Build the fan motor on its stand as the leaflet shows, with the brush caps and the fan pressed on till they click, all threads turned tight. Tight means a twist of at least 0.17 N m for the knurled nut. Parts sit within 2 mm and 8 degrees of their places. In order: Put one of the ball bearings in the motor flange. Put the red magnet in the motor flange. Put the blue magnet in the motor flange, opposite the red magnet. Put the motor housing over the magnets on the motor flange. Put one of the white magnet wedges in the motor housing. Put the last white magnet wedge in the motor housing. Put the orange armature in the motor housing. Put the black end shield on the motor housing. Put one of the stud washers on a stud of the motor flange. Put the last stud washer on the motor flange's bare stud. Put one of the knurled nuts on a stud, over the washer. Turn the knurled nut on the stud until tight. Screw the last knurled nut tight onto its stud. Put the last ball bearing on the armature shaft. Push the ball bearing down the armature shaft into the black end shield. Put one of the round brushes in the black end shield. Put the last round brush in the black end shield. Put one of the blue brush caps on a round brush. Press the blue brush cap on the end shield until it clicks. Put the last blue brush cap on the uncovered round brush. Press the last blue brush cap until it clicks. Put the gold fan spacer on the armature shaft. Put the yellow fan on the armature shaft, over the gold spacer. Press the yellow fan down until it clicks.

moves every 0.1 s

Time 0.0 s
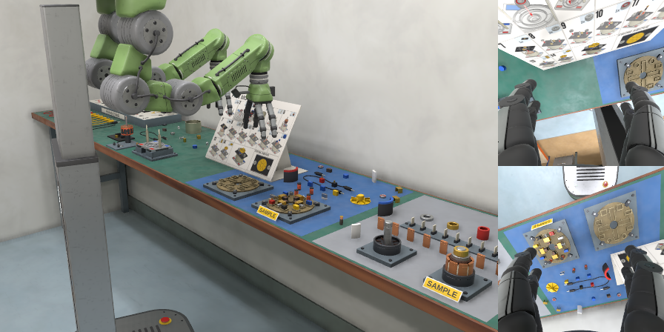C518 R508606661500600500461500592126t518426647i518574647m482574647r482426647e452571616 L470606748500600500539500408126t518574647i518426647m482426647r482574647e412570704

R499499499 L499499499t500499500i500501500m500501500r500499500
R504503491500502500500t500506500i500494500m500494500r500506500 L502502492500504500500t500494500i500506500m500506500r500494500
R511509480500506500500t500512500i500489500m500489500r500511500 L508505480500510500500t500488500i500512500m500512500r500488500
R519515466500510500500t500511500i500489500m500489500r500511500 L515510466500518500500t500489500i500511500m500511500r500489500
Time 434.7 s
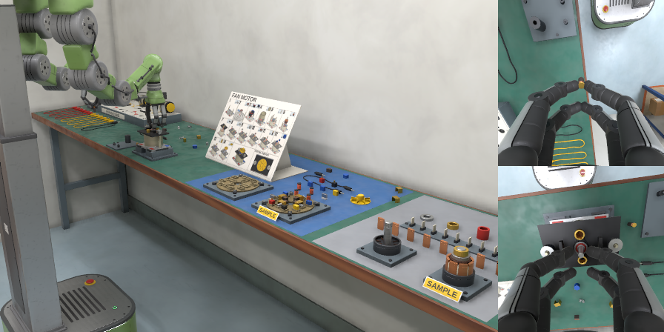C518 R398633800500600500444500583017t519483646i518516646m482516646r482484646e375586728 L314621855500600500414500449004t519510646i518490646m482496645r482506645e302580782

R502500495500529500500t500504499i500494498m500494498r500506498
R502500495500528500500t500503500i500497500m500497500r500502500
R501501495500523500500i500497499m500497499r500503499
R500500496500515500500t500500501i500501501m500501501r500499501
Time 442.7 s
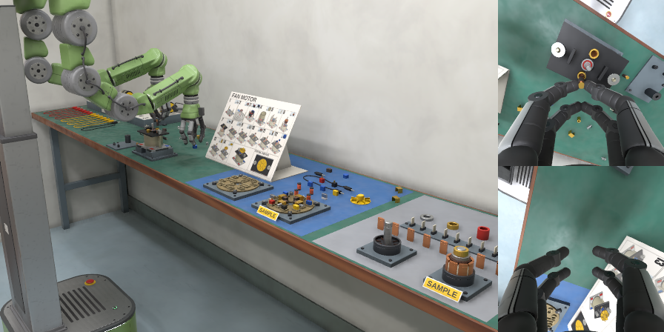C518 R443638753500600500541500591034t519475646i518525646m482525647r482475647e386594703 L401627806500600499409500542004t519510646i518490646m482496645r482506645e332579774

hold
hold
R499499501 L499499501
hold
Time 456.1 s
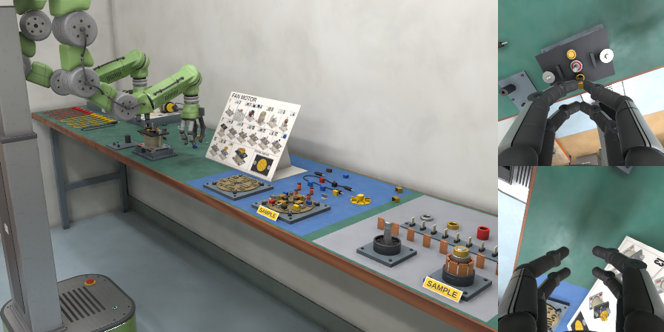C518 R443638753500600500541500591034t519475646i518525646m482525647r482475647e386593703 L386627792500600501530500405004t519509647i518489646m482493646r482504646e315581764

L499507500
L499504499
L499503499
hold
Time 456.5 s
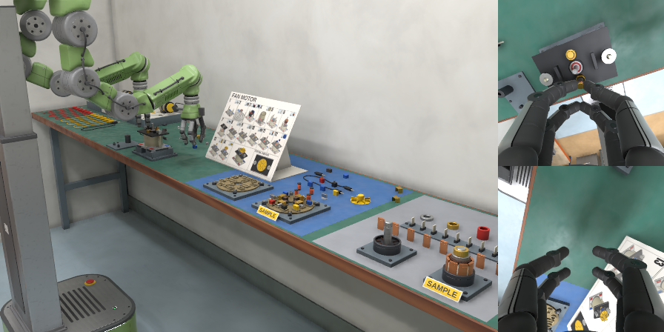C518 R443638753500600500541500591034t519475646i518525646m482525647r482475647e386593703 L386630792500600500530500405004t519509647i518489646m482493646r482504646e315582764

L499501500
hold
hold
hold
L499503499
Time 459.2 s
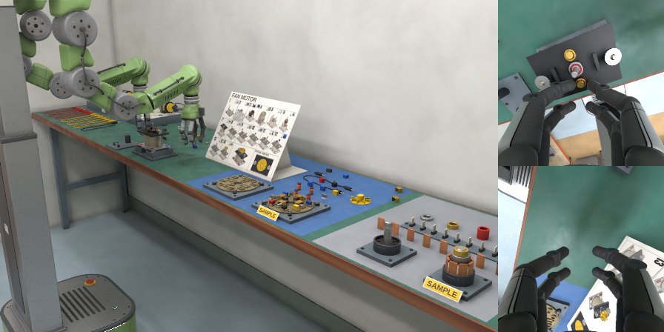C518 R443638753500600500541500591034t519475646i518525646m482525647r482475647e386593703 L385634792500600501530500405016t519516646i518484646m482485646r482516647e314584764

R503495487500504500500t500501500i500497499m500497499r500504499 L499488499
R507491472500508500500t500504499i500493498m500493498r500508498 L499477497t500503500i500497500m500496500r500503500
R512488456500512500500t500501500i500498500m500498500r500502500 L495472486500501500500t500509500i500491500m500491500r500509500
R515487445500514500500t500499501i500502501m500502501r500498501 L489477473500503500500m500491500
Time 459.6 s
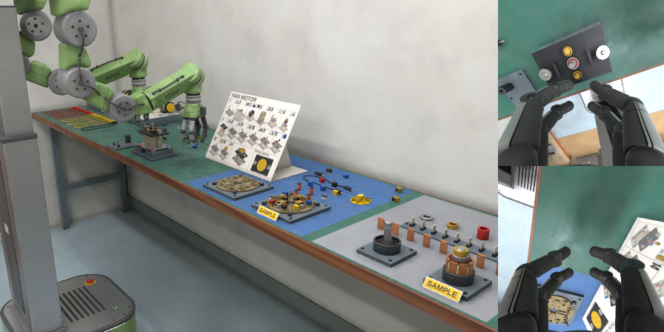C518 R446636743500600501550500586027t519478646i518521645m482521645r482480646e385593699 L385626790501600501529500404023t519520646i518481646m482481646r482519647e314580763

R517486440500515500500t500498501m500503501 L484489462500504500500
R516487442499515500500 L481503454499505500500r500503500
R513490454499513500500 L480511453499506501500
R509493468499510500500e501491491 L481513456499506501500e477507494
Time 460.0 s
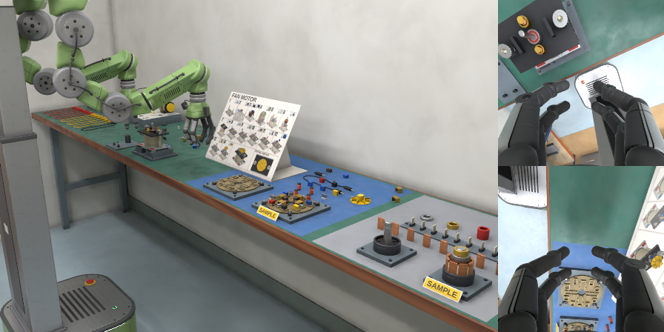C518 R453630720500600501567499574032t519476647i518524646m482524646r482477647e385592691 L378626772501600501522501403034t519525646i518475646m482475647r482525647e303579759

R505496484499506500500 L486512467499505500500
R501498495 L490510479499504500500
L495506490
L497502496
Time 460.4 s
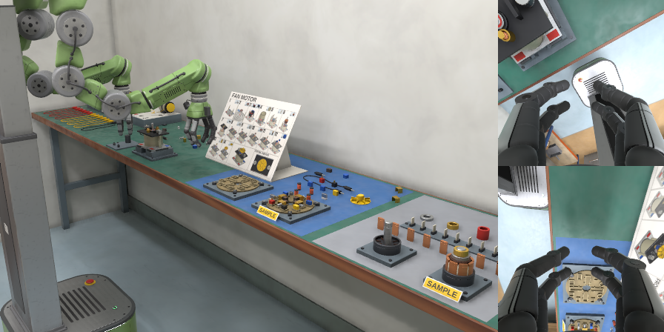C518 R454630716500600501571500570032t519476647i518524646m482524646r482477647e385590690 L374630762500600500517500401034t519525646i518475646m482475647r482525647e298581758

hold
hold
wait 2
B500499500
B502495500
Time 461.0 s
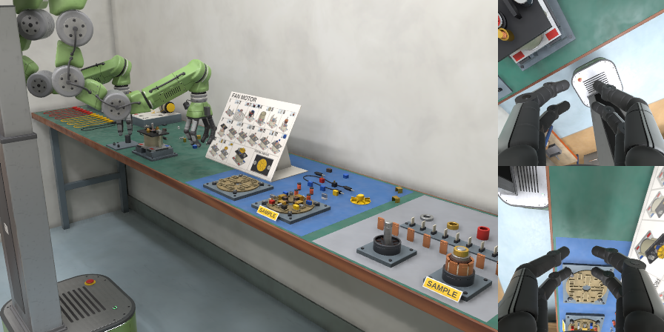C518 R454630716500600500571500570032t519476647i518524646m482524646r482477647e385590690 L374630762500600500517500401034t519525646i518475646m482475647r482525647e298581758

B504490500
B507484500
B509479500
B511474501
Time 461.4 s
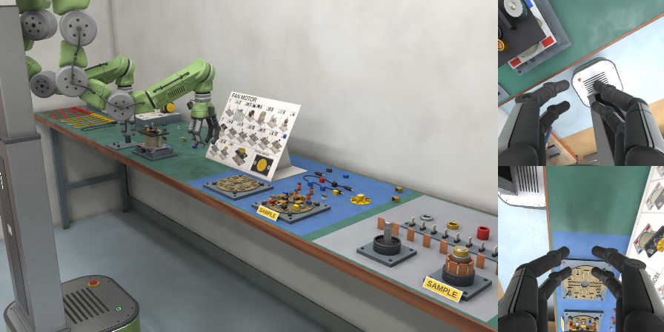C518 R459629713500600500571500570032t519476647i518524646m482524646r482477647e391590687 L379630759501600500517500401034t519525646i518475646m482475647r482525647e304581755

B513469501
B515464500
B517460500
B518455500
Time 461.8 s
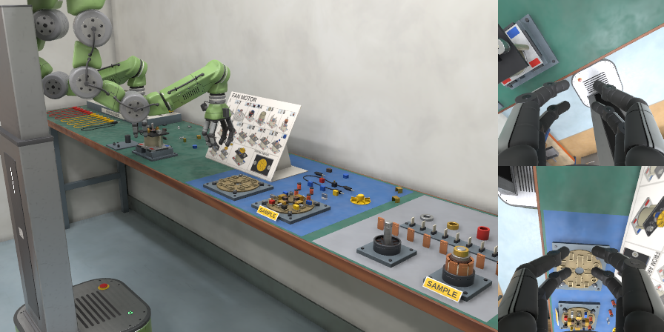C518 R471629707500600500571500570032t519476647i518524646m482524646r482477647e405590680 L391630753501600500517500401034t519525646i518475646m482475647r482525647e317581747

B520451501
B522447501
B524445501
B525441500
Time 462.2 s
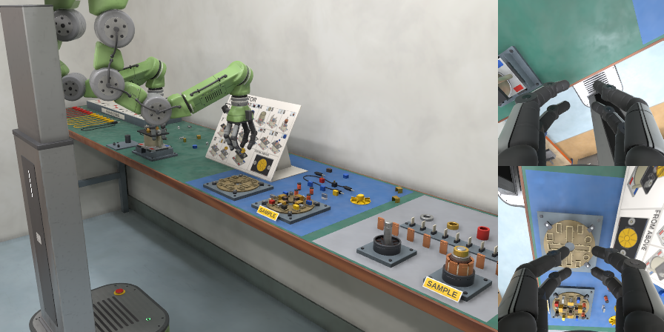C518 R494629695500600500571500571032t519476647i518524646m482524646r482477647e426590668 L414630740501600500517500402034t519525646i518475646m482475647r482525647e338581736

B526439500
B526436500
B527434501
B528433501
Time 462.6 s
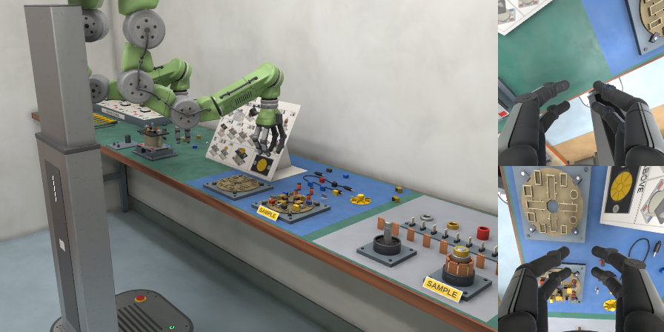C518 R516630683500600500571500571032t519476647i518524646m482524646r482477647e451590655 L436630729500600500517500402034t519525646i518475646m482475647r482525647e363581722

B529432501
B529431500
B529431500
B528431501
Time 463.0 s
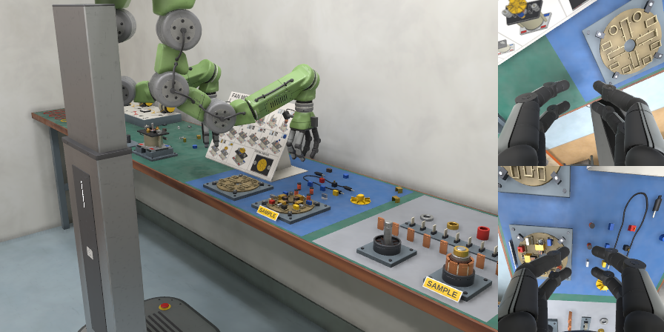C518 R548630666500600500571500571032t519476647i518524646m482524646r482477647e479590640 L467630712500600500517500402034t519525646i518475646m482475647r482525647e391581707

B528432501
B528433501
B527435500
B526437501
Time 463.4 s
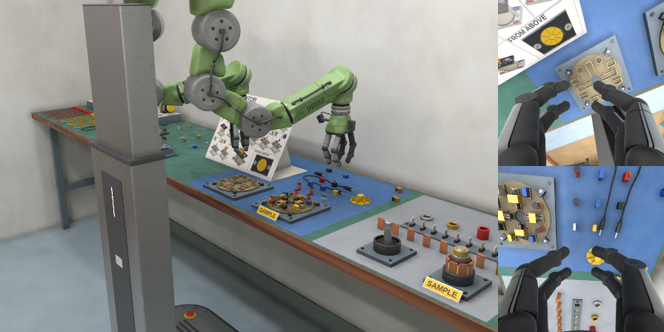C518 R571630654500600501571500571032t519476647i518524646m482524646r482477647e506590625 L490630699500600500518500402034t519525646i518475646m482475647r482525647e418581693

B526439501
B525442501
B523445500
B521449500
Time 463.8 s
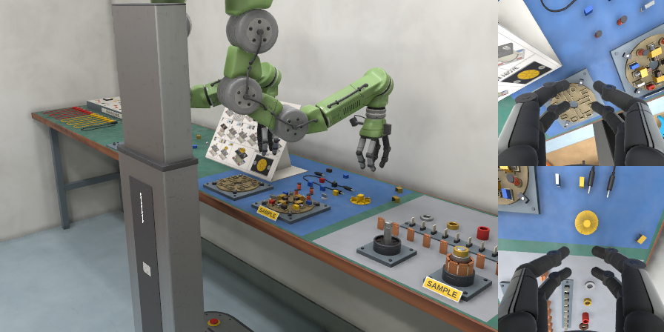C518 R596630641500600501570500571032t519476647i518524646m482524646r482477647e529590613 L515630686500600500518500402034t519525646i518475646m482475647r482525647e441581680

B520452500
B518456500
B516460501
B514466501
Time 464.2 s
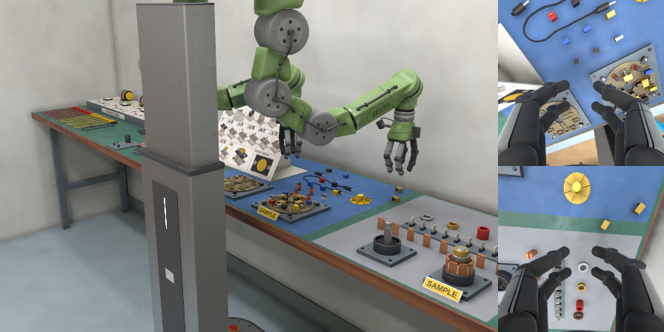C518 R614630631500600501570500571032t519476647i518524646m482524646r482477647e547590603 L533630676500600500518500402034t519525646i518475646m482475647r482525647e459581670

B513471500
B511475500
B508480500
B506485500
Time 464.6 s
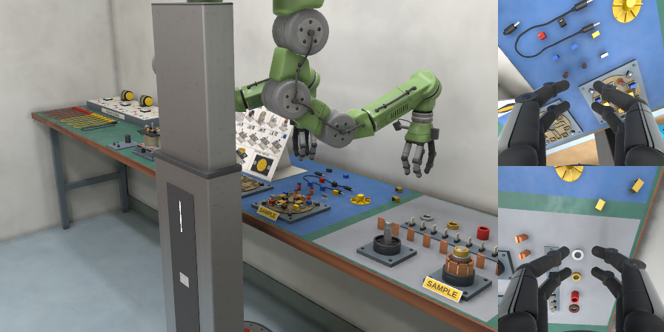C518 R627630625500600501570500571032t519476647i518524646m482524646r482477647e558590598 L546630670500600500518500402034t519525646i518475646m482475647r482525647e469581665

L498499500 B504491500
hold
hold
hold
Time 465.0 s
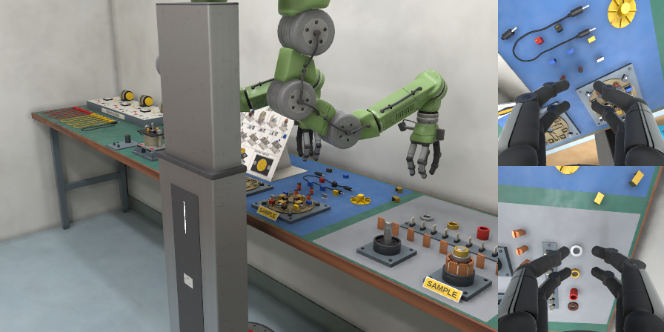C518 R629630623500600501570500571032t519476647i518524646m482524646r482477647e560590597 L548630669500600500518500402034t519525646i518475646m482475647r482525647e472581664

L506503510500504500500
L515507519500509500500
L525511530500513500500
L530514538500516500500
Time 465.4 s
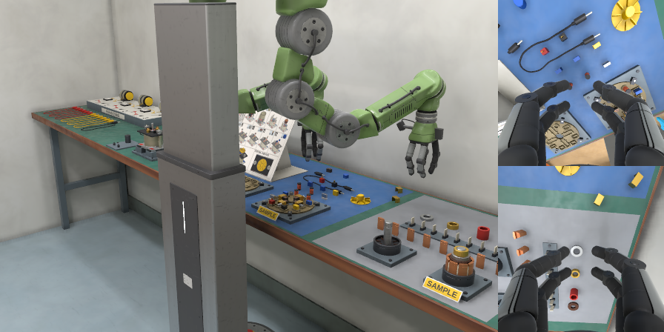C518 R628629624500600500570500571032t519476647i518524646m482524646r482477647e560590597 L552632674500600500510500400034t519525646i518475646m482475647r482525647e478583665

L533515543501519499500
L533515544501521499500
L532514544500522499500
L532514543500522499500
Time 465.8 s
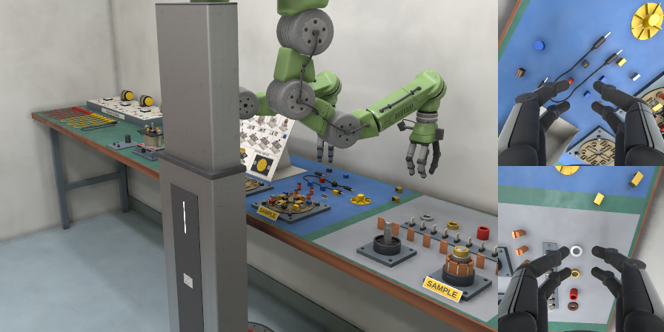C518 R629630624500600501570500571032t519476647i518524646m482524646r482477647e560590597 L566638692499600499482499402034t519525646i518475646m482475647r482525647e495586671

L532515542501521499500
L530514540501518499500
Re501499500 L523512531501515498500e526503517
L515510520501511498500
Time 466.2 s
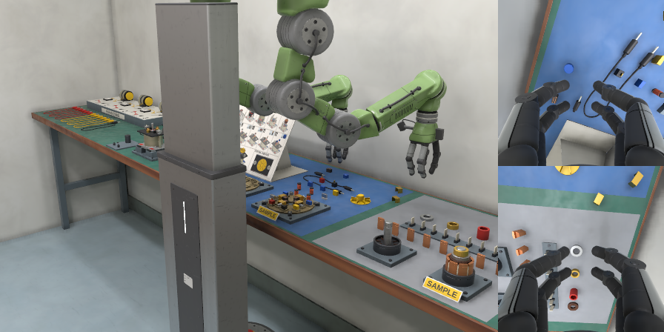C518 R629630624500600500570500571032t519476647i518524646m482524646r482477647e560590597 L580645711499600499453499412034t519525646i518475646m482475647r482525647e509585680

L506506509501506499500
hold
hold
hold
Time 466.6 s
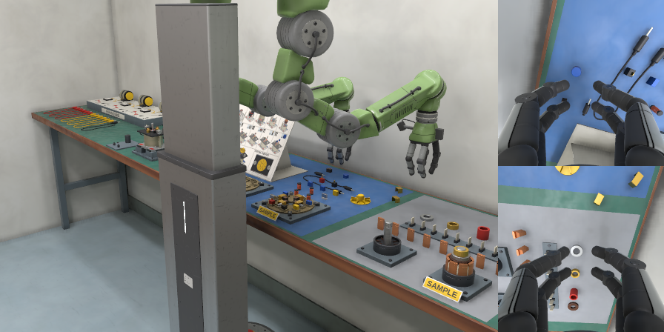C518 R629630624500600501570500571032t519476647i518524646m482524646r482477647e560590597 L582647713500600499448499414034t519525646i518475646m482475647r482525647e511586681

L502508501
L504517503
L505519503500501500500
L504517503
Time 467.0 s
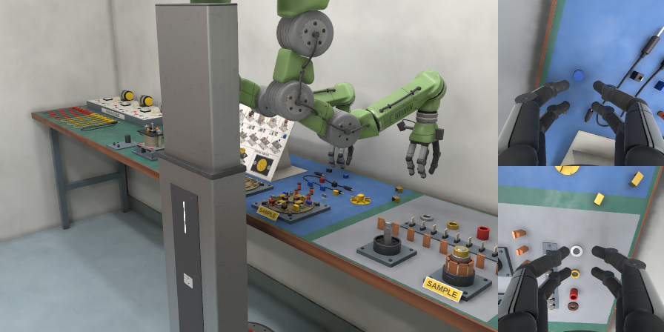C518 R629630624500600500570500571032t519476647i518524646m482524646r482477647e560590597 L583651714500600500449499414034t519525646i518475646m482475647r482525647e513587682

L501517501
L499518500
L499516499
L499513500
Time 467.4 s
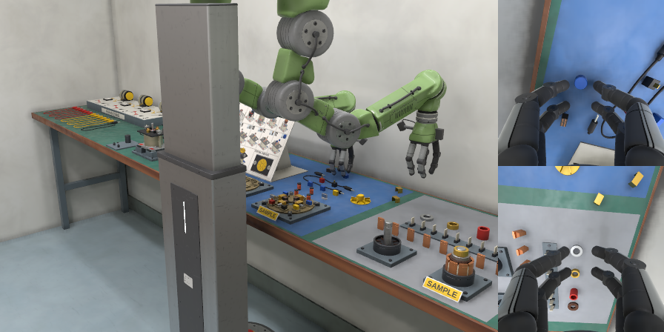C518 R629630624500600501570500571032t519476647i518524646m482524646r482477647e560590597 L584660714500600500448499415034t519525646i518475646m482475647r482525647e514588683

hold
L499502500
hold
Lt500498500i500502500m500503500r500497500
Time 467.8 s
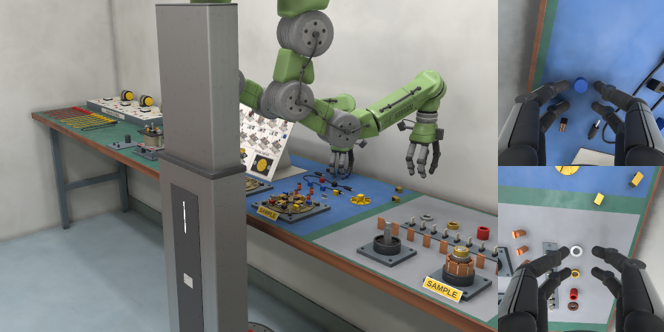C518 R629630624500600500570500571032t519476647i518524646m482524646r482477647e560590597 L584662714500600500448500415034t519525646i518475646m482475646r482525647e514589683

Lt500492500i500508500m500508500r500491500
Lt500496500i500502500m500502500r500498500
Lt500496499i500507498m500507498r500493498
Lt500495498i500509497m500509497r500491497
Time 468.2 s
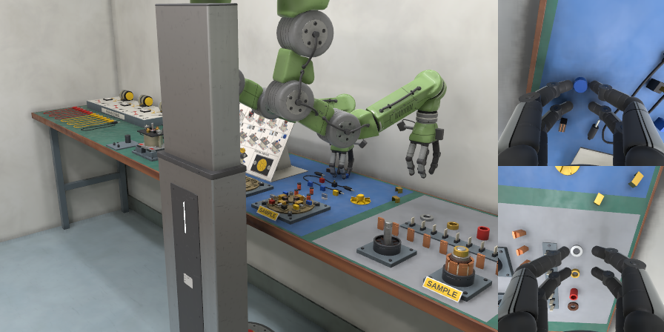C518 R629630624500600500570500571032t519476647i518524646m482524646r482477647e560590597 L584662714500600500448500415021t519519646i518481645m482482646r482518646e514589683

Li500509498
Lt500496499
Lt500496499r500497500
Lm500502500r500498500
Lt500495499i500506498
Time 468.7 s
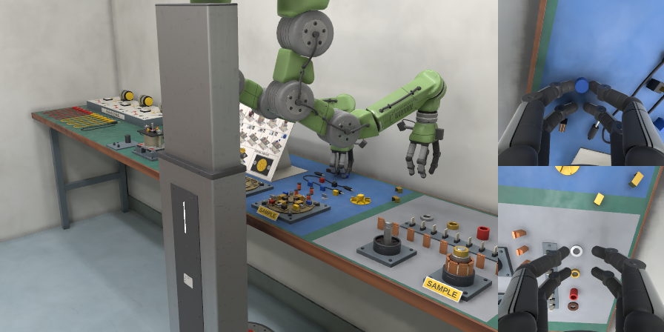C518 R629630624500600501570500571032t519476647i518524646m482524646r482477647e560590597 L584662714500600500448500415017t519517646i518484645m482488644r482511644e514589683

hold
Lm500501500r500499500
hold
L499497500
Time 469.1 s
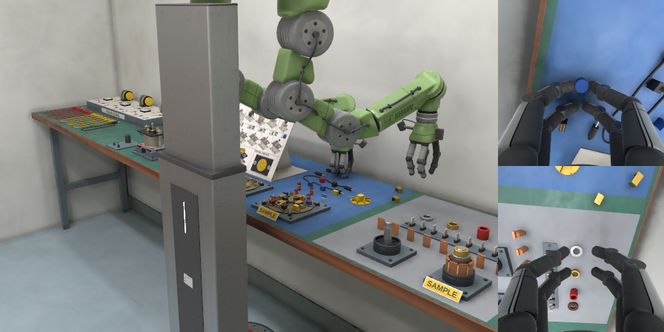C518 R629630624500600500570500571032t519476647i518524646m482524646r482477647e560590597 L584662714500600500448500415016t519517646i518484645m482490644r482510644e514589683

L499486500t500495499i500507498m500501500r500498500
R497500501500499500500 L497473499
R489503507500493500500 L491461493500501499500
R479508515500486500500 L482455486500502500500
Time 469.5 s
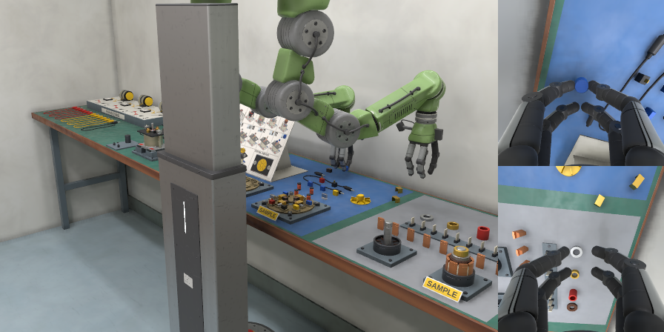C518 R628630624500600500569500572032t519476647i518524646m482524646r482477647e559590597 L584654714500600500448500415016t519517646i518484646m482491644r482508644e512587681

R468512525500478500500 L470459477500504500500
R459516532500473500500e488504501 L461467469500505501500e465503481
R456518535500469500500e476509498 L456474465499506501500e461503480
R455519535501467499500 L456476465499506501500e460499480
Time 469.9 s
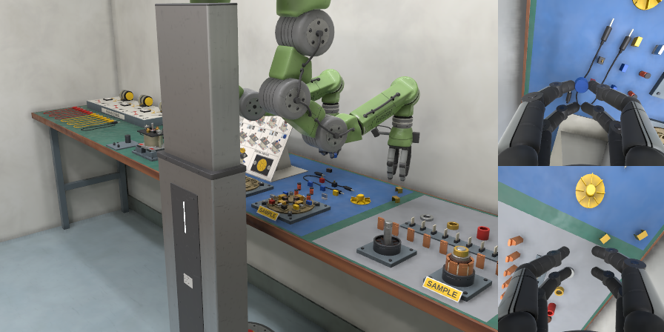C518 R612637637499600500536501593032t519476647i518524646m482524646r482477647e550593597 L569637702502600500442501419016t519517646i518484646m482491644r482508644e497588673

R456519534501468500500 L456477465499506501500e460496481
R460518532501471501500 L457476464499507501500
R469516525501476500500 L457477464499506502500
R479512516501481500500 L459478467499505502500
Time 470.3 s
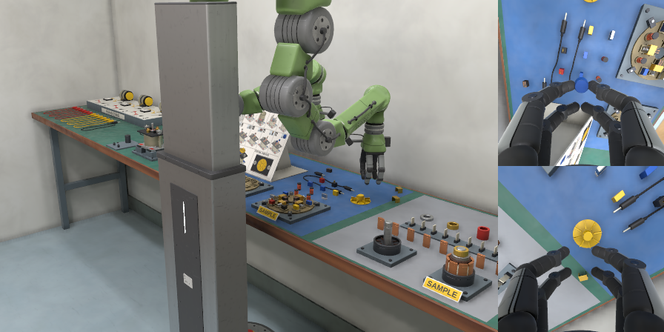C518 R596645650500600500494500600032t519476647i518524646m482524646r482477647e543596596 L551627687501600500435501424016t519517646i518484646m482491644r482508644e479585666

R489506508501489500500 L467482473499505501500
L477488481499504501500
R500500500 L488494490
L495498496
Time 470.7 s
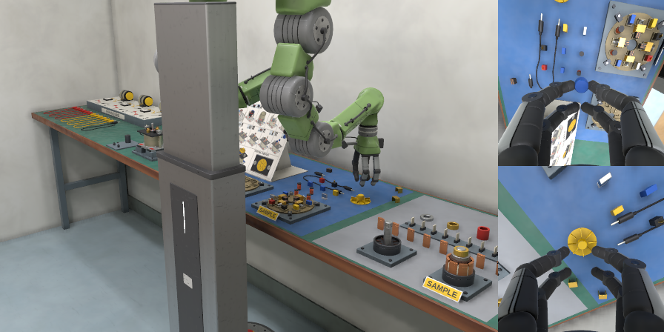C518 R593646652500600500485500599032t519476647i518524646m482524646r482477647e542596595 L541621679501600500431501428016t519517646i518484646m482491644r482508644e469581663

L499501498500500501500
L499501499
hold
hold
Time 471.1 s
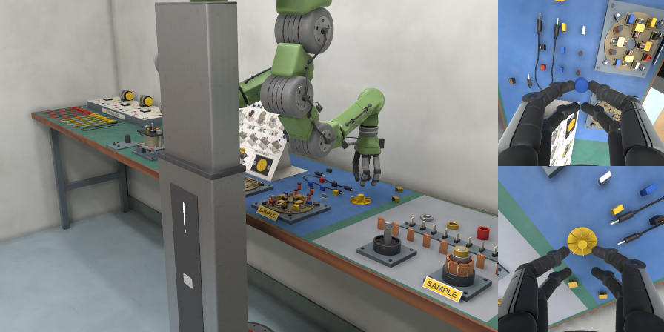C518 R593646652500600500485499599032t519476647i518524646m482524646r482477647e542596595 L541621679500600500431500428016t519517646i518484646m482491644r482508644e468581663

hold
hold
R499499499 L499500499
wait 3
R501508501
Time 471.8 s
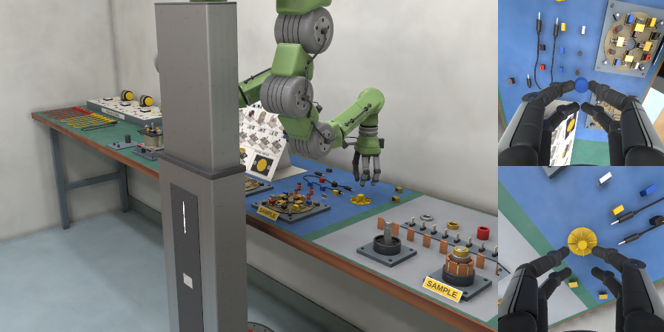C518 R593646652500600500485499599032t519476647i518524646m482524646r482477647e542596595 L541622679500600500431500428016t519517646i518484646m482491644r482508644e468581663

R503517502
R504524502 L500500499
R503526501500500500500
R501522501
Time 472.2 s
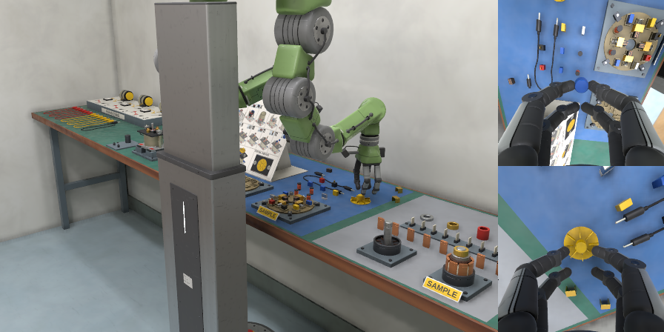C518 R595655653499600500485500599032t519476647i518524646m482524646r482477647e543599596 L541622678500600500431500428016t519517646i518484646m482491644r482508644e468581663

R500514500
R499506499
hold
hold
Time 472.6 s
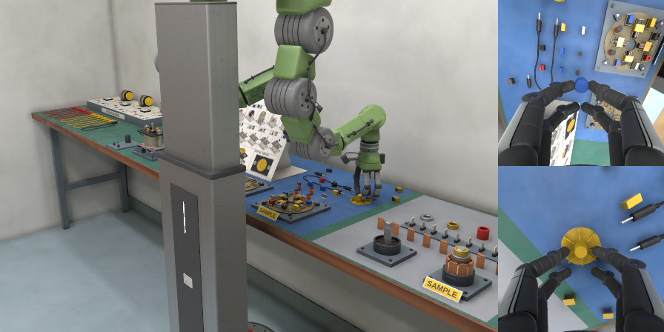C518 R595659653499600500485500599032t519476647i518524646m482524646r482477647e543600596 L541622678500600500431500428016t519517646i518484646m482491644r482508644e468581663

Rt500503500i500497500m500498500r500503500
Rt500509500i500492500m500492500r500509500
Rt500507500i500494500m500494500r500506500
Rt500505498i500494498m500493498r500507497
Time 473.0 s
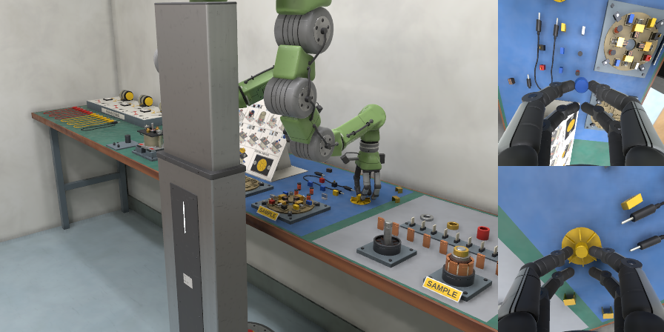C518 R595659653499600500485500599022t519481647i518520647m482520647r482481647e543600596 L541622678500600500431500428016t519517646i518484646m482491644r482508644e468581663

Rt500506498i500491497m500491497r500509497
Ri500491497r500509497
R500499500r500506499
Rt500505498i500493498
